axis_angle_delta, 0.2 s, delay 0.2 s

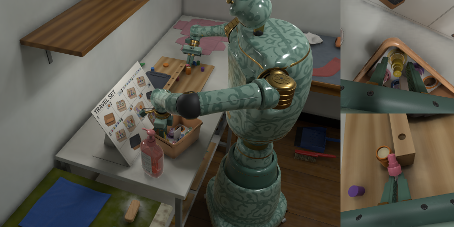R 223 -605 808, 32 58 -75, 89 -46 1, 6. L 451 21 844, -1 0 -100, -37 -93 0, 37. Base. Camera 559 1159 1898, -10 -77 -63, -99 14 -2

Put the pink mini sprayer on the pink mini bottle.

right position: 0.0 0.0 0.0; gripper: 0.0
left position: 0.0 0.0 0.1; rotation: 0.87 -0.33 0.36 0.1
base: 0.0 0.0 0.0
